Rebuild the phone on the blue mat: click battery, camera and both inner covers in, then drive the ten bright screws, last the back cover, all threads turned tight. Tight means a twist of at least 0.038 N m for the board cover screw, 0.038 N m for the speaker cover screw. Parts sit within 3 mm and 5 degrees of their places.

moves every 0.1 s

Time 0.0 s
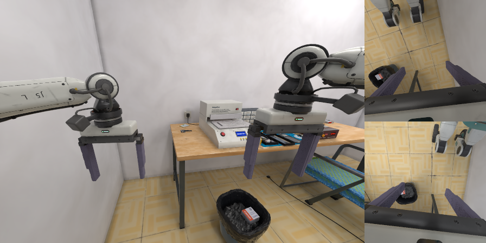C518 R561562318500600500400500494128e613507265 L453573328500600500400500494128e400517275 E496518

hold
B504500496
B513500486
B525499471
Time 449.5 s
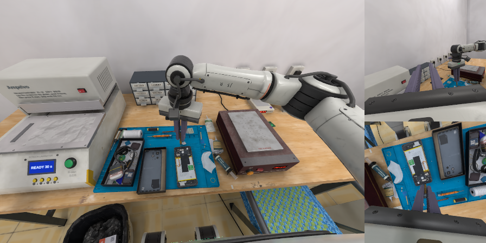C546 R499603323500600500405500530009e572543307 L410535300561499579579500439024e382514176 E495546

R500502500500559500500
R500502500500559500500
R500502499500559500500
R501502499499559500500
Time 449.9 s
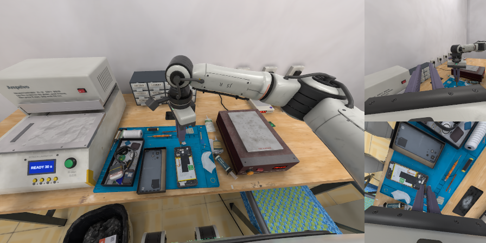C546 R499603323500600500474500597009e572544307 L410534300561499579579500439024e382514176 E495546

R501502499499559500500
R500502500500559500500
R500502499500559500500
R500502499500559500500
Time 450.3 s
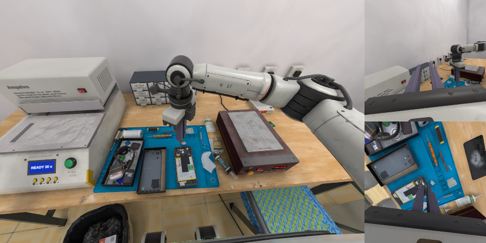C546 R499603322500600500549500587009e572545307 L410534300561499579579500439024e382514176 E495546

R500502499500559500500
R500502500500559500500
R500502500500559500500
R499502500499559500500
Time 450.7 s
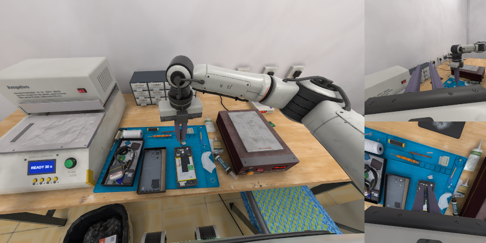C546 R499603322500600500600500506009e572546307 L410534300561499579579500439024e382514176 E495546

R499501500500559500500
R499501499500560500500
R500502500500559500500
R500502500500558500500
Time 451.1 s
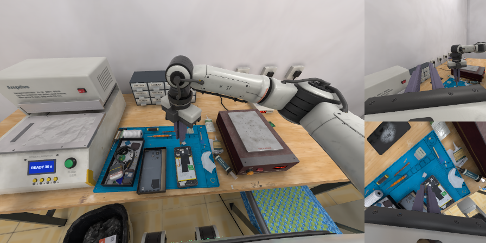C546 R499603322500600500567501426009e572547307 L410534300561499579579500439024e382514176 E495546

R500501500499559500500
R500501500499555500500
R500502500500534500500
hold
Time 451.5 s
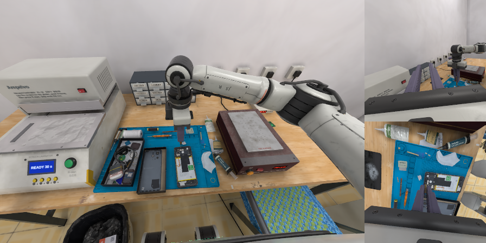C546 R499603322500600501509501400009e572548307 L410534300561499579579500439024e382514176 E495546

hold
hold
R500500500
R500498500499496500500
R499498500500475500500
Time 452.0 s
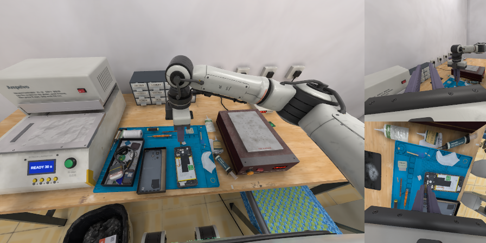C546 R499603322500600500511500401009e572548307 L410534300561499579579500439024e382514176 E495546

R499499500500453500500
R500500500500443500500
R500500500500442500500
R501500500500442500500
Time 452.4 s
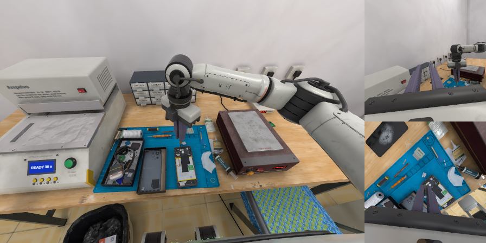C546 R499603322500600500579500438009e572546307 L410534300561499579579500439024e382514176 E495546

R501500500500442500500
R501500500500442500500
R500500500500441500500
R500500500500441501500
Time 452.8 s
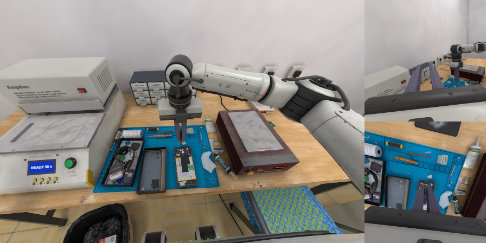C546 R499603322500600500597500522009e572545307 L410534300561499579579500439024e382514176 E495546

R500500500500442501500
R501500501500442500500
R501500501500442500500
R500500500500441500500
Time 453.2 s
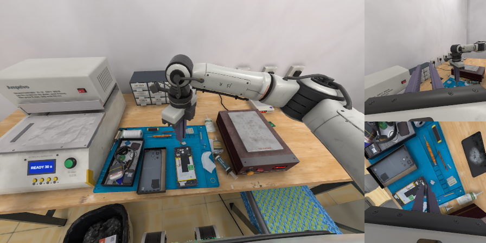C546 R499603323500600500544500590009e572544307 L410534300561499579579500439024e383514176 E495546

R500500500500441500500
R500500501500442500500
R500500501500442500500
R500500500500442500500
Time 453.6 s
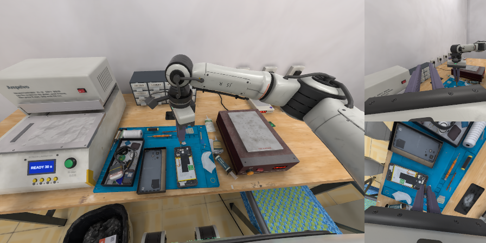C546 R499603323500600500458500591009e572544307 L410534300561499579579500439024e382514176 E495546

R500500500500441500500
R500500501500441500500
R500500500500442500500
R499500500500442500500
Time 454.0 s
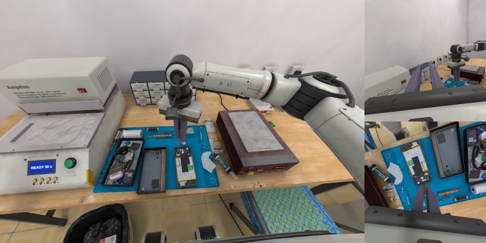C546 R499603323500600500403500524009e572543307 L410534300561499579579500439024e382514176 E495546

R499500500500446500500
R500501500500466500500
R500502499500492500500
R500502499500523500500
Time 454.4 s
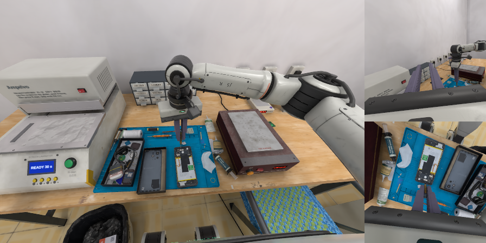C546 R499603323500600500404500473009e572543307 L410534300561499579579500439024e382514176 E495546

R501502500500547500500
R501502500500557500500
R501502500500559500500
R501502500500559500500
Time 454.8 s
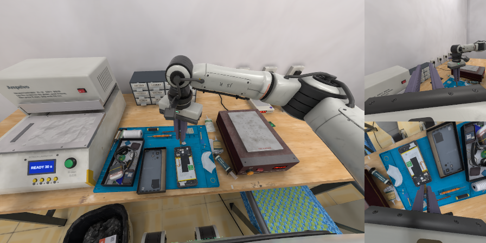C546 R499603323500600500413500550009e572543307 L410535300561499579579500439024e382514176 E495546

R501502500500559500500
R501502500500559500500
R500502500500560500500
R500502499500560500500
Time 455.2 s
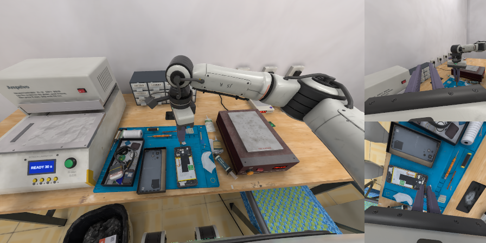C546 R499603323500600500485500599009e572544307 L410534300561499579579500439024e382514176 E495546

R500502499500559500500
R500502499500559500500
R500502500500559500500
R500502500500559500500
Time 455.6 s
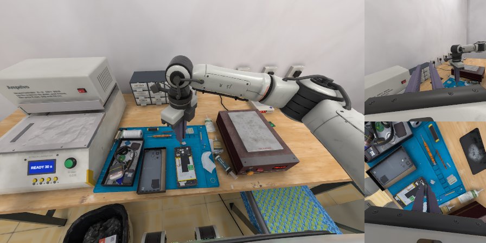C546 R499603322500600500567500574009e572545307 L410534300561499579579500439024e382514176 E495546

R500501500500559501500
R499501499500560500500
R499502499500560500500
R499501500500558500500
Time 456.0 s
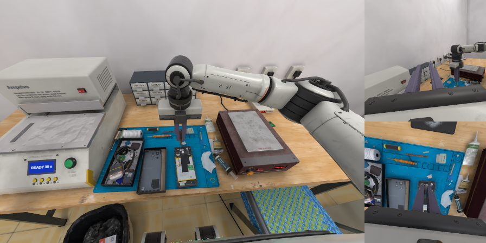C546 R499603322500600500600500493009e572546307 L410534300561499579579500439024e382514176 E495546

R500501500500558500500
R500501500500559500500
R500501500500559500500
R500502500500558500500
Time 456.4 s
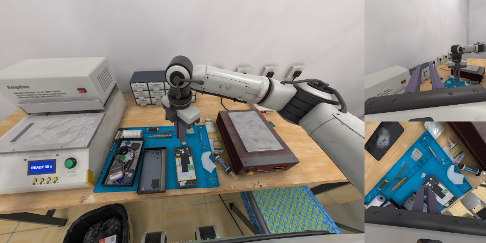C546 R499603322500600500558500418009e572547307 L410534300561499579579500439024e382514176 E495546

R500502500500554500500
R500501500500534500500
hold
hold
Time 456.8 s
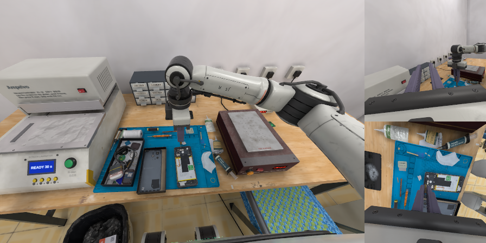C546 R499603322500600501509501400009e571548307 L410534300561499579579500439024e382514176 E495546

R500501500
hold
R499500500
R499498500499496500500
R500498500500476500500
R500499501500454500500
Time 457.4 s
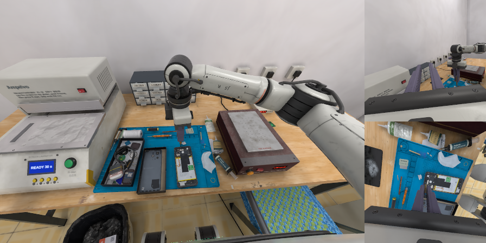C546 R499603322500600500525500403009e571548307 L410534300561499579579500439024e383514176 E495546

R500500500500444500500
R500500500500442501500
R501500500500441501500
R501500500500441500500
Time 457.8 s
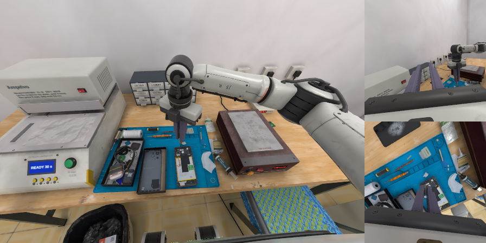C546 R499603322499600500590500457009e572547307 L410534300561499579579500439024e382514176 E495546

R501500500500442500500
R500500500500442500500
R500500500500442500500
R500500500500441500500
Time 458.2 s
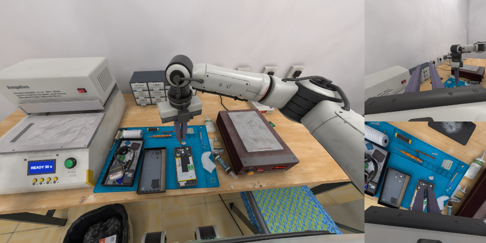C546 R499603322500600499590500543009e572545307 L410534300561499579579500439024e382514176 E495546

R500500501500441500500
R501499501500442500500
R500499500500442501500
R500500500500441501500
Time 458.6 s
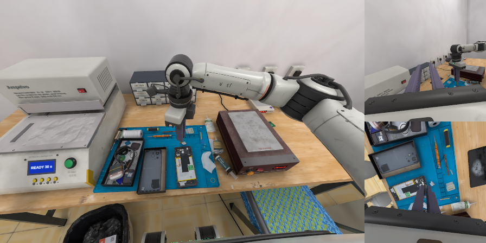C546 R499603323500600500523500597009e572544307 L410534300561499579579500439024e382514176 E495546

R500501500500441500500
R500500501500442500500
R500500501500442500500
R500500500500442500500
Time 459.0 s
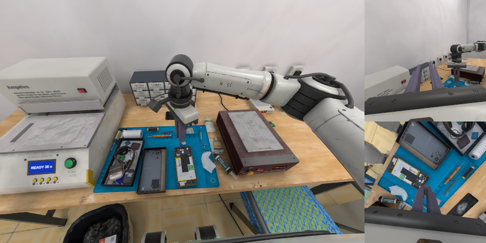C546 R499603323500600500439500579009e572544307 L410534300561499579579500439024e382514176 E495546

R500500500500442500500
R500500500500441500500
R500500500500441500500
R499500500500446500500
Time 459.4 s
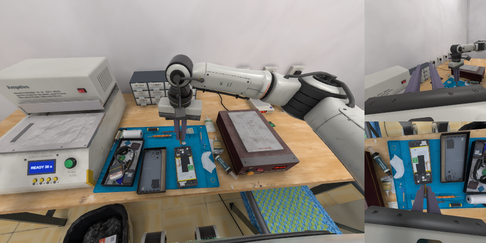C546 R499603323500600500401500513009e572543307 L410534300561499579579500439024e382514176 E495546

R500501500501467500500
R500503500501492500500
R500502500500523500500
R500502500499547500500
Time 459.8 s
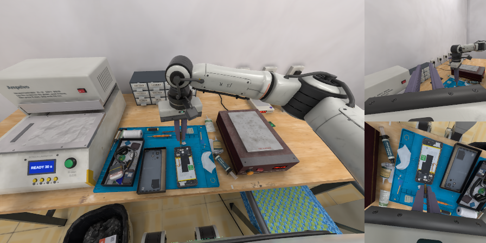C546 R499603323500600501402500479009e572543307 L410534300561499579579500439024e382514176 E495546

R501502500500557500500
R501502499500559500500
R501502499500559500500
R501502500499560500500
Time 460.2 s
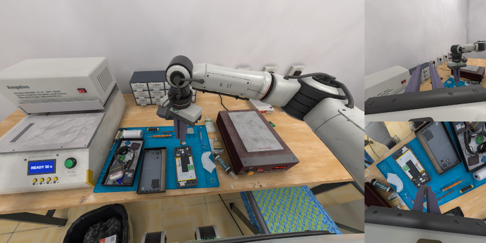C546 R499603323500600500426500568009e572544307 L410535300561499579579500439024e382514176 E495546

R500502500499560500500
R500502499500559500500
R500502499500559500500
R501502499500560500500
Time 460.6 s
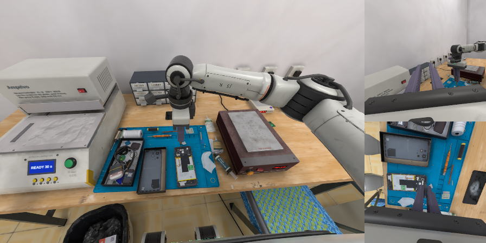C546 R499603323500600500506500600009e572545307 L410534300561499579579500439024e382514176 E495546

R500502499500560500500
R500502499500559500500
R500502499499559500500
R500502500499560500500
